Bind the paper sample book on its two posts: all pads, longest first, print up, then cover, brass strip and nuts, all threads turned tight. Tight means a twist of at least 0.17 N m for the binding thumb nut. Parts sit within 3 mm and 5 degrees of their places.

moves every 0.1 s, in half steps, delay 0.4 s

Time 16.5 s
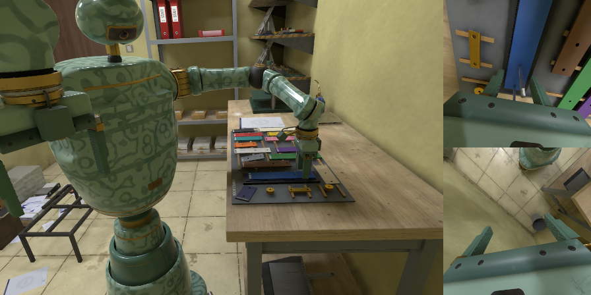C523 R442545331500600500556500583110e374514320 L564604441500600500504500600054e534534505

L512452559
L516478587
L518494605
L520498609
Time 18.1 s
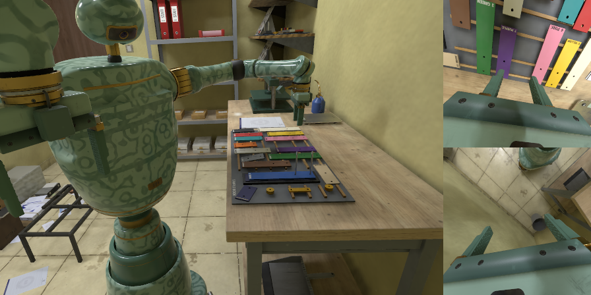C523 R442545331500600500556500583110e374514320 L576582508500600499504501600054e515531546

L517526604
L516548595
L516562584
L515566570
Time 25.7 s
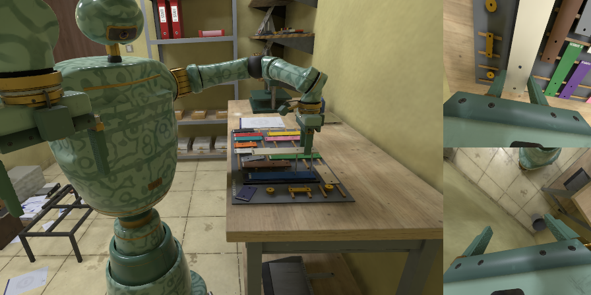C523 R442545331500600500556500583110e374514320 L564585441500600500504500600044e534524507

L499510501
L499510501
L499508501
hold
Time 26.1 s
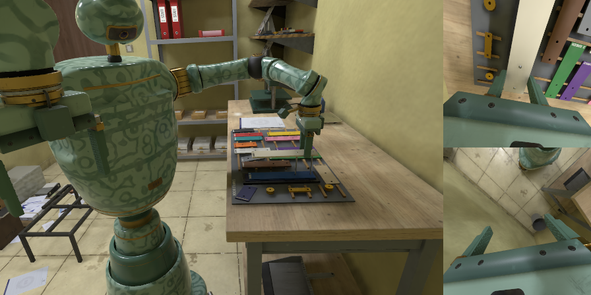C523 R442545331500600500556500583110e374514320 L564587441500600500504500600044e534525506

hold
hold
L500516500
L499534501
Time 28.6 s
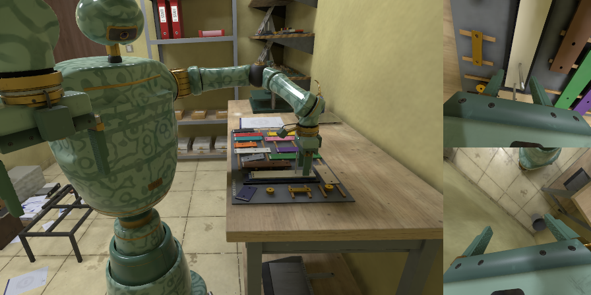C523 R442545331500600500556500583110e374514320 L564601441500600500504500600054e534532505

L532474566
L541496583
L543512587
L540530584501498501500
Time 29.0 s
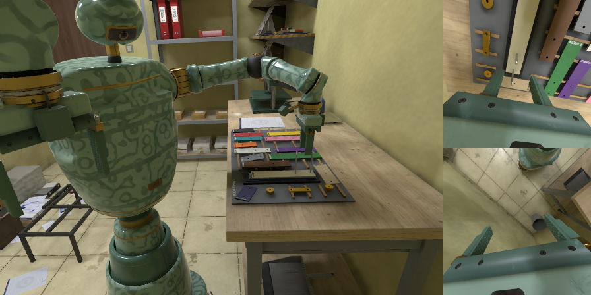C523 R442545331500600500556500583110e374514320 L565584444500600499504501600054e533524508

L538548580
L535562572
L530566562
L522558550e495520514
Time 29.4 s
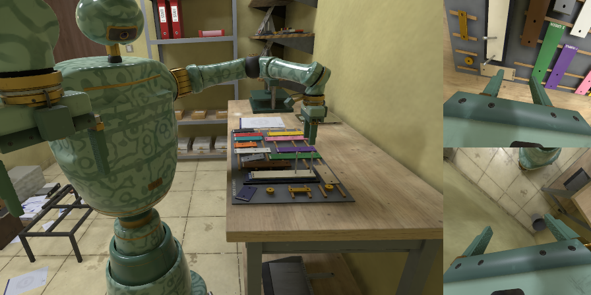C523 R442545331500600500556500583110e374514320 L574584461500600499504501600054e531525518

L516542536e495508509
L508524521e497508506
L503510508e497502503
Le499500501
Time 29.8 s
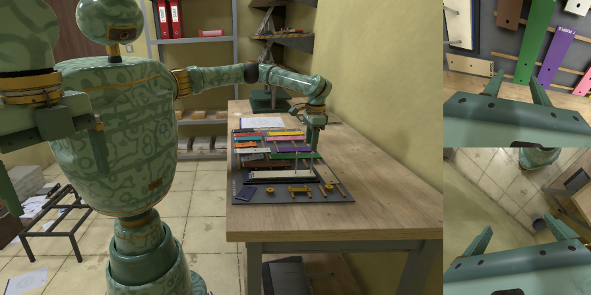C523 R442545331500600500556500583110e374514320 L581597475499600500503500600054e529532524

hold
hold
L500512500
L501528499
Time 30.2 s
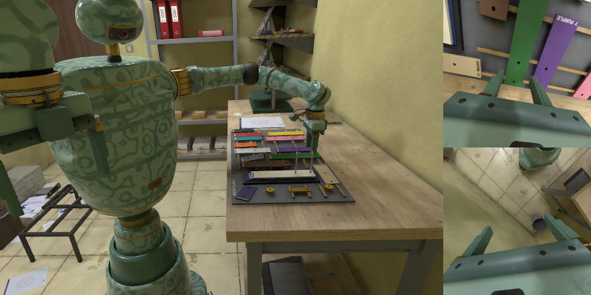C523 R442545331500600500556500583110e374514320 L583602479500600500503500600054e529534525

L500530500
L500522500
hold
L500502500
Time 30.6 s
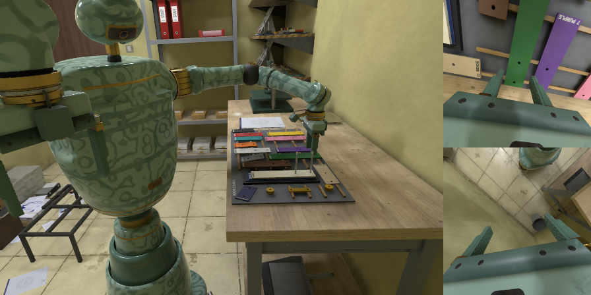C523 R442545331500600500556500583110e374514320 L583604479500600500503500600054e529534525

hold
hold
L499500501500500500481
hold
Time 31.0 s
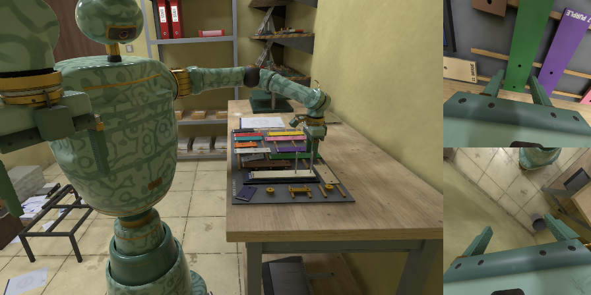C523 R442545331500600500556500583110e374514320 L583608479500600500503500600054e529536524

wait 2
L500494500
L499472499
L498446496
L495428490
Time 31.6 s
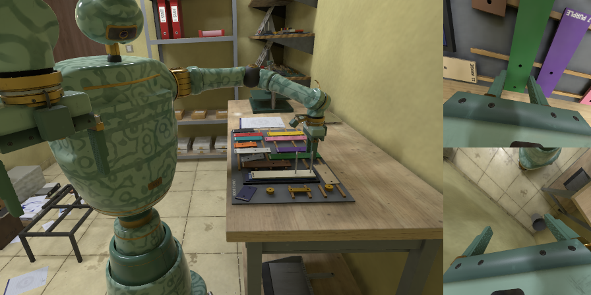C523 R442545331500600500556500583110e374514320 L583608479499600500503500600044e529536524

L491422483500500500500
L487426475
L484436467
L478448456
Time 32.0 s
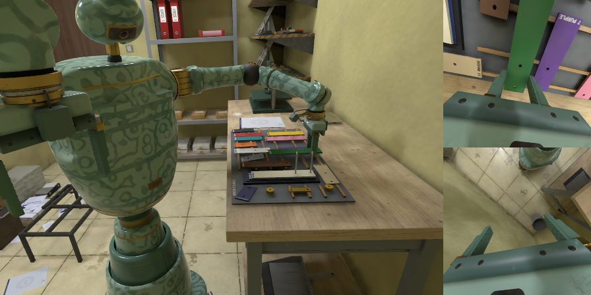C523 R442545331500600500556500583110e374514320 L583601479500600500503500600044e529534525

L473458449
L470472441500502500500
L467484432
L459494420
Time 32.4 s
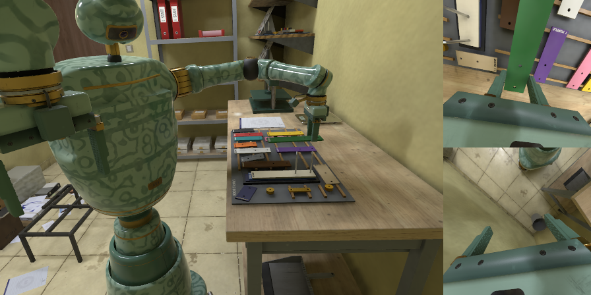C523 R442545331500600500556500583110e374514320 L580586473500600500503500600044e529528524

L453498412
L456504417e510484450
L464508433
L478514456
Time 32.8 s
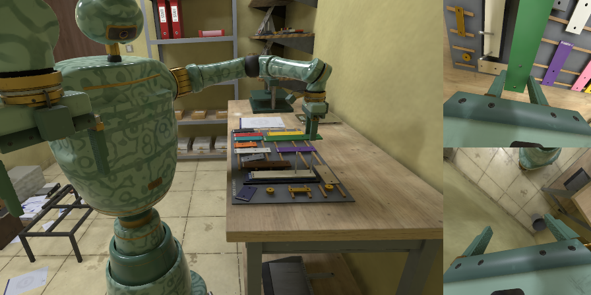C523 R442545331500600500556500583110e374514320 L573581459500600500504500600044e530525519

L486518477
L494512492
hold
hold
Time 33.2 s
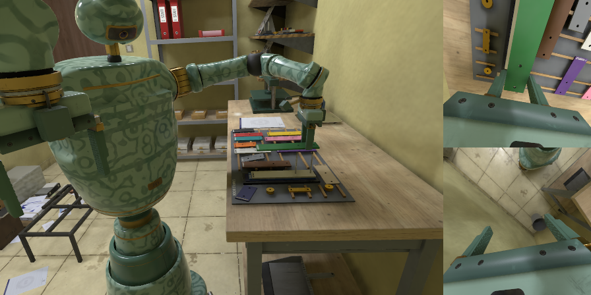C523 R442545331500600500556500583110e374514320 L565582443500600500504500600044e533522509

hold
L500504500
L500508500
L500510500
L499510501
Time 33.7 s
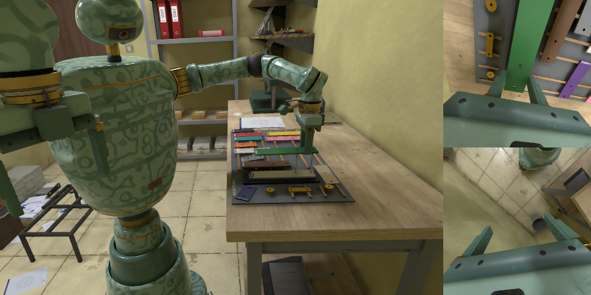C523 R442545331500600500556500583110e374514320 L564585441500600500504500600044e533523506

L499510501
L499510501
L500510500
L500508500
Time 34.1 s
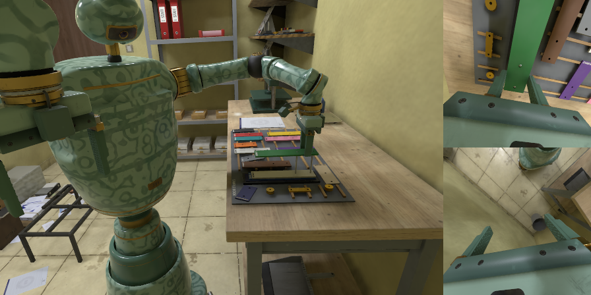C523 R442545331500600500556500583110e374514320 L564586441500600500504500600044e533524506

L499504501
hold
L499500501
hold
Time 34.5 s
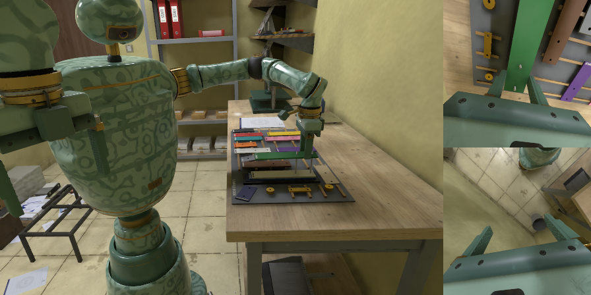C523 R442545331500600500556500583110e374514320 L564589441500600500504500600044e534525506

L500502500
L499516499
L497532500
L499544501
L499548501
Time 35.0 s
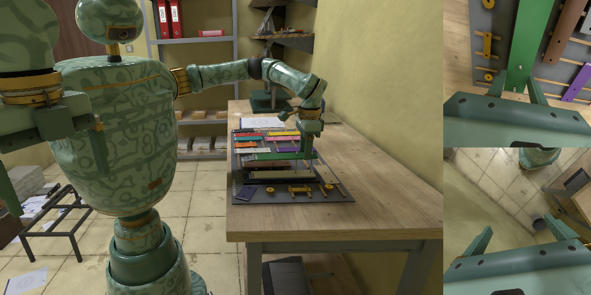C523 R442545331500600500556500583110e374514320 L564589441500600500504500600044e534525506

L500546500
L499538501
L499528501
L499520501
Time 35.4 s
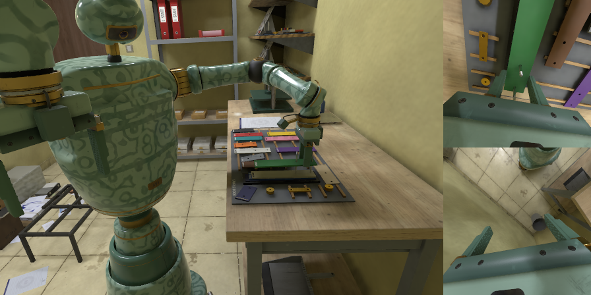C523 R442545331500600500556500583110e374514320 L564597441500600500504500600044e534528506

hold
hold
L500500500
hold
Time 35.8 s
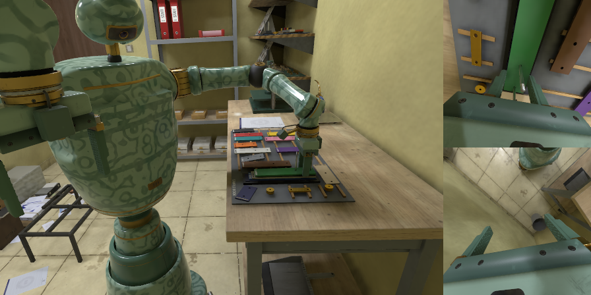C523 R442545331500600500556500583110e374514320 L564604441500600500504500600044e534533505

L500500500500500500510
hold
hold
hold
L499494501
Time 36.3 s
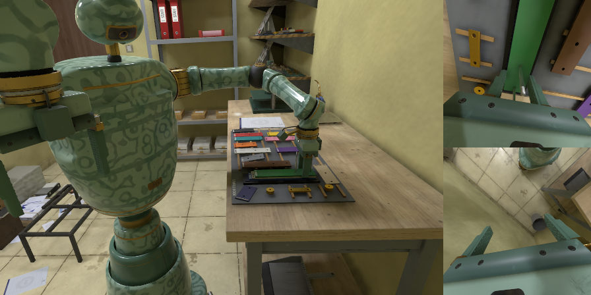C523 R442545331500600500556500583110e374514320 L564605441500600500504500600046e534533505

L500472500
L500444500
L499418501
L502404507
L507418528
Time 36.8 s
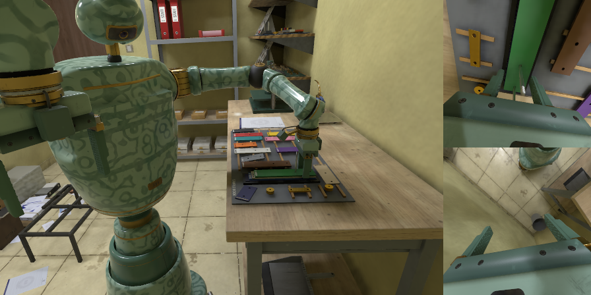C523 R442545331500600500556500583110e374514320 L564604441500600500504500600054e534533505

L513446555
L519474584
L524490605
L527498613
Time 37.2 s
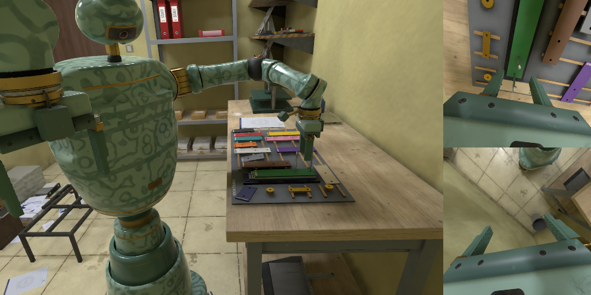C523 R442545331500600500556500583110e374514320 L564587442500600499504501600054e534526507

L527500613
L526500612
L526500612
L526498615
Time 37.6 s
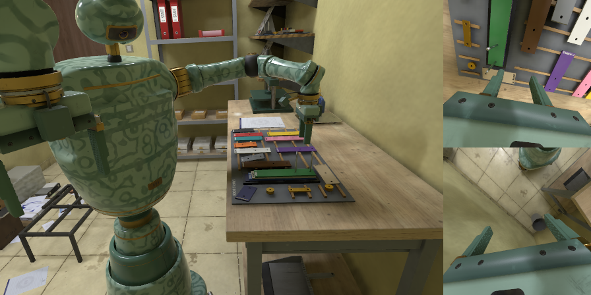C523 R442545331500600500556500583110e374514320 L569582461500600499504501600054e530524520

L524500613
L526506612
L526514609
L524534602
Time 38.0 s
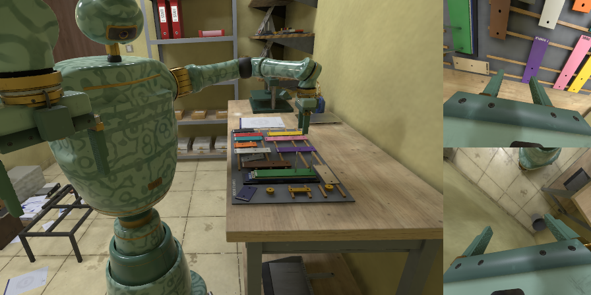C523 R442545331500600501556500583110e374514320 L574582485500600499504501600054e524528534

L520556594
L517568580500498500500
L515568567
L511554548501500499500
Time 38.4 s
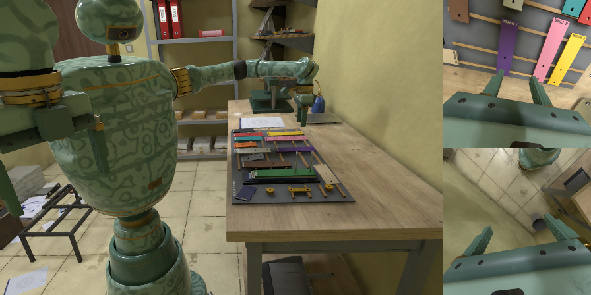C523 R442545331500600500556500583110e374514320 L580585508500600499504501600054e517531543

L507536531
L504518514
L500506506
hold
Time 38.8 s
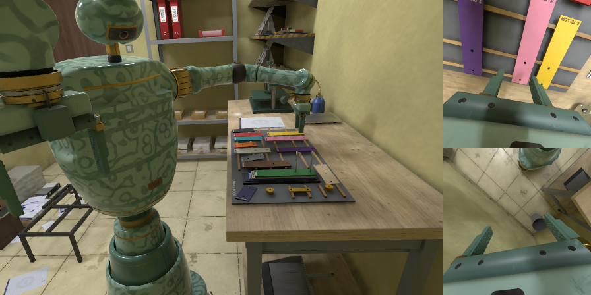C523 R442545331500600500556500583110e374514320 L583598524499600499503501600054e515534546

hold
hold
hold
L501500499
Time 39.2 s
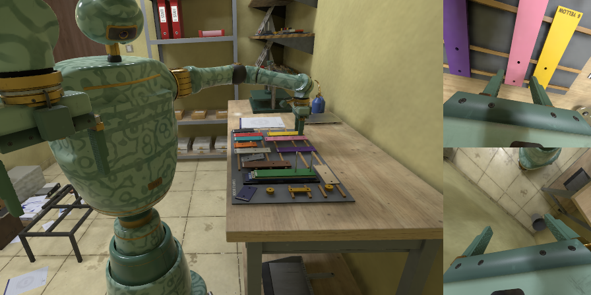C523 R442545331500600500556500583110e374514320 L584602527500600500504500600054e515535546

L500500497
hold
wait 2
L500516500
L500530500
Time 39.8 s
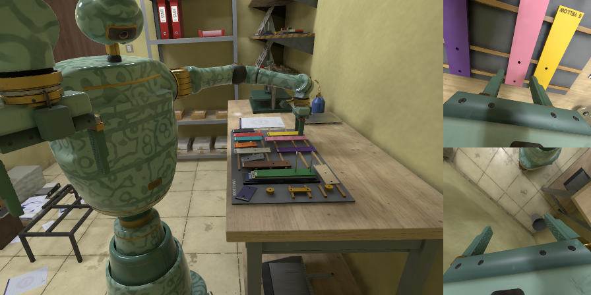C523 R442545331500600500556500583110e374514320 L584602527500600500504500600054e515535546

L500532500
L499524501
L499512501
hold
hold
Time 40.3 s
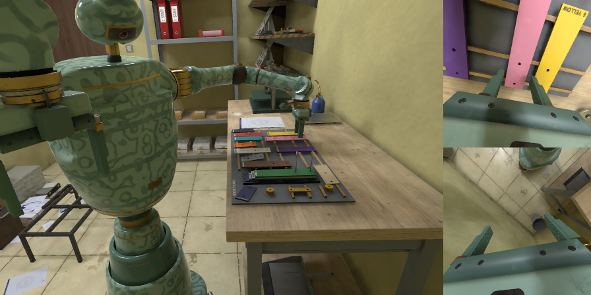C523 R442545331500600500556500583110e374514320 L584605527500600500504500600054e516536546

L500500500500500500481
hold
hold
hold
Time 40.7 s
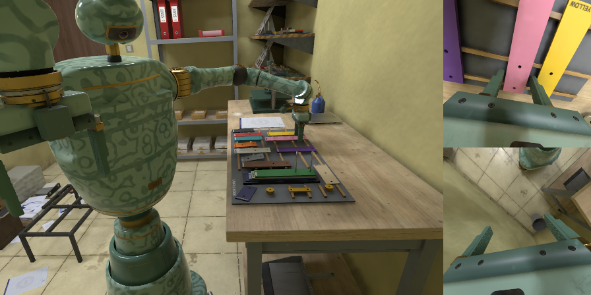C523 R442545331500600500556500583110e374514320 L584609527500600500504500600054e516537545

L497494500
L499472499
L498448496
L496428483
L493418472
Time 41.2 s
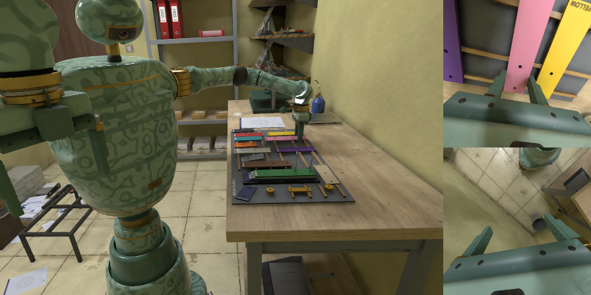C523 R442545331500600500556500583110e374514320 L584609527500600500504500600044e516537545

Re501500501 L491422459e503478497
L487432445
L484446429
L478460413
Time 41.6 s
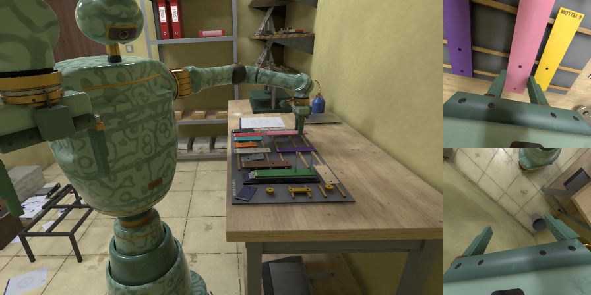C523 R442545331500600500556500583110e374514320 L584599525501600500504500600044e515535547

L476474401
L475486397
L473494392
L473498390
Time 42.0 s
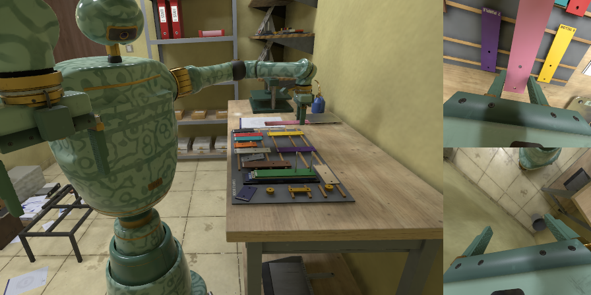C523 R442545331500600500556500583110e374514320 L581585514501600500504500600044e516531546

L473498390
L472498391e530480446
L472498391
L473498392
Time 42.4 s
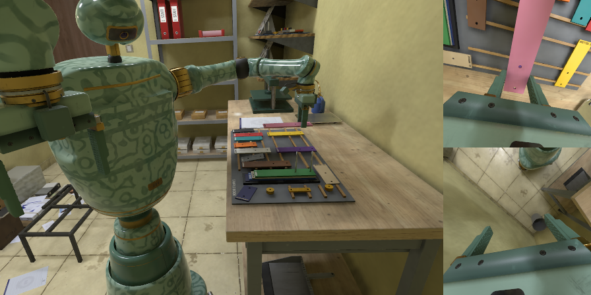C523 R442545331500600500556500583110e374514320 L576581493500600500504500600044e521529539

L475500394499502499500
L475502397
L477504412
L482508430
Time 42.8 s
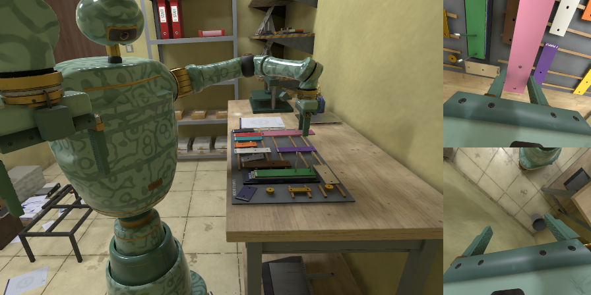C523 R442545331500600500556500583110e374514320 L570581469500600500504500600044e527525527

L489514455
L493516475
L495510490
hold
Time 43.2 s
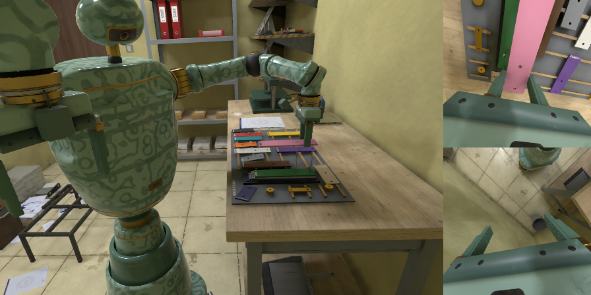C523 R442545331500600500556500583110e374514320 L565582448500600500504500600044e532523512

L499500501
hold
hold
hold
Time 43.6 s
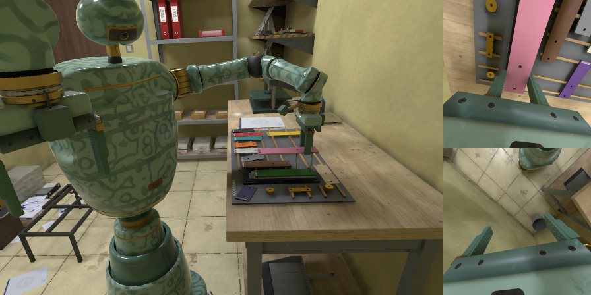C523 R442545331500600500556500583110e374514320 L564585441500600500504500600044e533524506

hold
L500498503
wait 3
L500500500
L500506500
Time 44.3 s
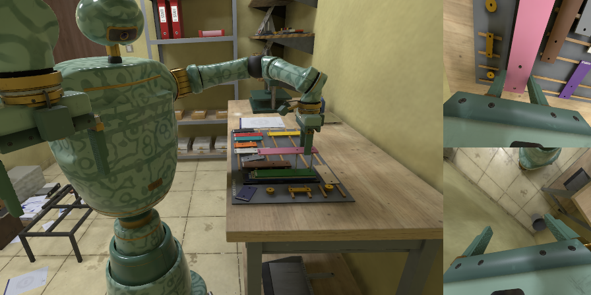C523 R442545331500600500556500583110e374514320 L564585441500600500504500600044e533524507

L500510500
L499510499
L497510500
L499510501
L499510501
L500510500
